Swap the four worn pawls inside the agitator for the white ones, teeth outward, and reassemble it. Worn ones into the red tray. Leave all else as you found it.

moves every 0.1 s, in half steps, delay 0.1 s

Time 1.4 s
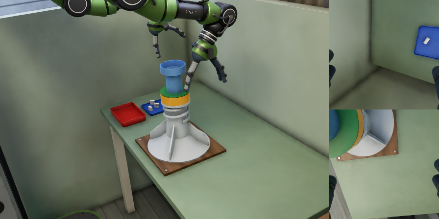C528 R527615508500600500591500542126t500425646i512574647m488574647e471528478 L500610611544588520420548463126t500575645i512426647m488426647e412547569

B515500435
B516500428
B516500425
B516500424
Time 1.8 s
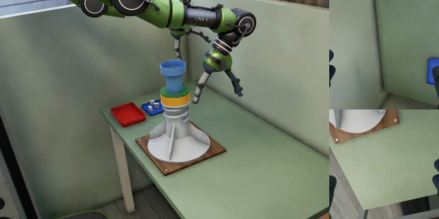C528 R535615479500600500597500525126t500425646i512574647m488574647e474528460 L527610585546588512415548478126t500575645i512426647m488426647e432547561

B516500427
B515501432
B513501440
B511500450
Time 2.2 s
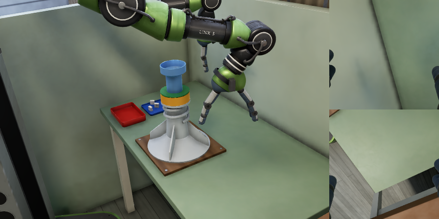C528 R536615444500600500600500504126t500425646i512574647m488574647e472529439 L551610549548588502412548497126t500575645i512426647m488426647e452548546

B508500464
B505500478
hold
hold
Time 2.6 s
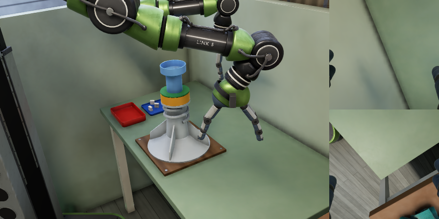C528 R534616426500600500600500492126t500425646i512574647m488574647e470529428 L560610529548588497412548507126t500575645i512426647m488426647e462548536

hold
hold
hold
hold
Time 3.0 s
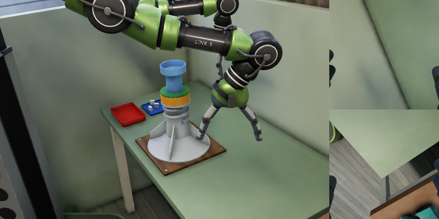C528 R533615426500600500600500492126t500425646i512574647m488574647e470529428 L560610529548588496412548507126t500575645i512426647m488426647e462548536

hold
hold
hold
hold
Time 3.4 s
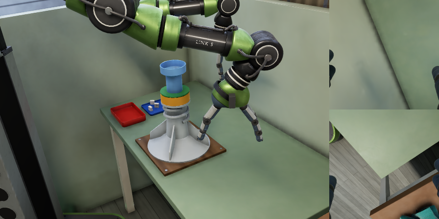C528 R534615426500600500600500492126t500425646i512574647m488574647e470528428 L560610528548588496412548507126t500575645i512426647m488426647e462548536

R492502501e506496499 L497504500e507500501
R494518501e507510501 L497520500e507514501
R494534501e506528499 L497536500e507532501
R494546501e506540499 L497548500e506544499
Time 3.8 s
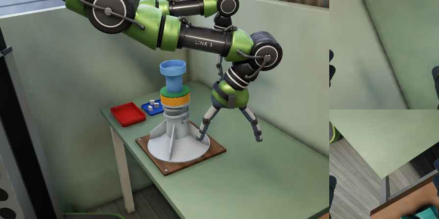C528 R533616426500600500600500492126t500425646i512574647m488574647e470529428 L560611529548588496412548507126t500575645i512426647m488426647e462548536

R494544501e506542499 L497544500e506544499
R494530501e506528499 L497532500e506530499
hold
R493502499 L497504500
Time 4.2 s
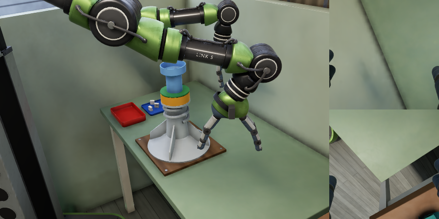C528 R534623426500600500600500492126t500425646i512574647m488574647e470536428 L560618529548588496412548507126t500575645i512426647m488426647e462556536

hold
hold
hold
R496498512498504499500t500501500i500499500m500499500 L497498500500490503500t500498500i500502500m500502500
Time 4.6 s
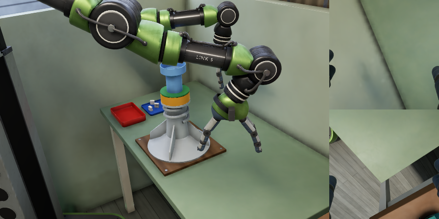C528 R533624426500600500600500492126t500425646i512574647m488574647e470537428 L560619529548588496412548507126t500575645i512426647m488426647e462557536

R496500528497510498500t500505500i500495500m500495500 L494494501501476506500t500490500i500510500m500510500
R501500557493522492500 L485486503500452510500t500488500i500512500m500512500
R504496585491534488500t500504500i500496500m500496500 L477478507498430516500t500489500i500511500m500511500
R506490586493536489500t500504501i500497501m500497501 L466470514495410519500t500489500i500511500m500511500
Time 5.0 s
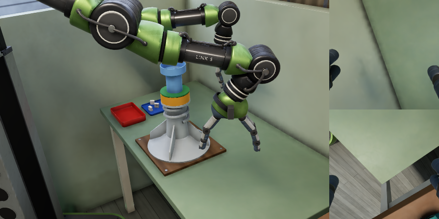C528 R534625429501600498599499488123t500429646i512569647m488569647e469539430 L560619529546589501411546498115t500567646i512435647m488435647e463556536

R500490561496526492500t500515503i500489502m500489502 L461466520493404522500t500489500i500511500m500511500
Rt500504501i500497501m500497501 L466472517494424518500t500489500i500511500m500511500
R497496510t500511502i500491502m500491502 Lt500489500i500511500m500511500
Rt500493497i500505498m500505498 Lt500489496i500511495m500511495
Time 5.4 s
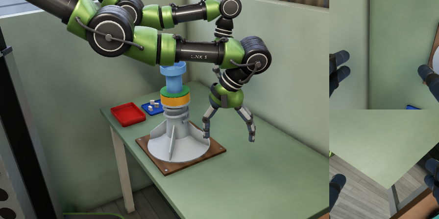C528 R535624440505600495596493472106t500439648i512562648m488562648e465544434 L555614532532593517418536455089t500553646i512448647m488448647e464554536

Rt500493498 Lt500489492i500511491m500511491
Lt500487486i500513485m500513485
Lt500488487i500512488m500512488
Lt500489491i500511492m500511492
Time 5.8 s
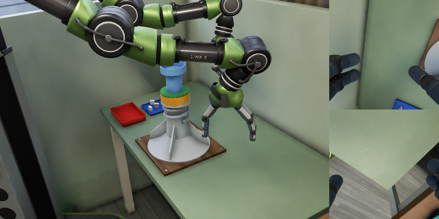C528 R535624440505600495596493472116t500433646i512566647m488566647e465544435 L553614532528594519421534448058t500539638i512463638m488463638e465554537

Lt500498499i500499500m500499500
L496498499t500494496i500505498m500505498
Lt500495499i500505499m500505499
L496496499t500489495i500508497m500508497
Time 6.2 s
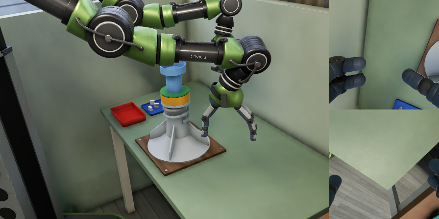C528 R535624440506600495596493472118t500432646i512567647m488567647e465544435 L553613532528594519421534448042t500530631i512471632m488471632e465554537

Lt500483491i500513495m500513495
Lt500497500i500503500m500503500
Lt500506504i500497502m500497502
hold
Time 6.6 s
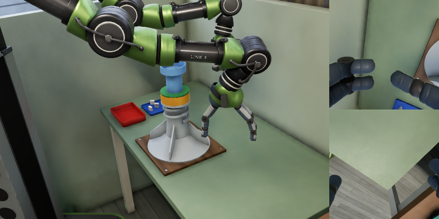C528 R535624440506600495596493472118t500432646i512567647m488567647e465544435 L553613532528594519421534448017t500515624i512482628m488482628e465554537

hold
R498488519500510500500 L480486510495464503500
R500488520500512500500 L468476518490436510500
L465476518490436510500
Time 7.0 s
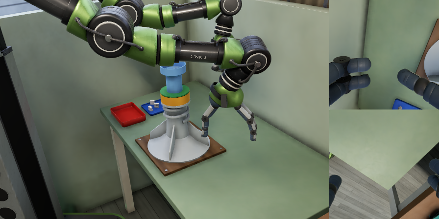C528 R535623441505600495595493471118t500432646i512567647m488567647e465544435 L553613532527594519423533446032t500525629i512476631m488476631e464555537

R497494508 L477484513494458508500
hold
hold
hold
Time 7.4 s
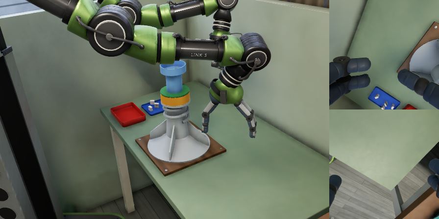C528 R536622443505600494594493467118t500432646i512567647m488567647e465544435 L549610535517596521439527425032t500525630i512476631m488476631e463556539

hold
hold
hold
R503490500499502494500 L492496501497490500500
R513482503499506489500 L485494503496478502500
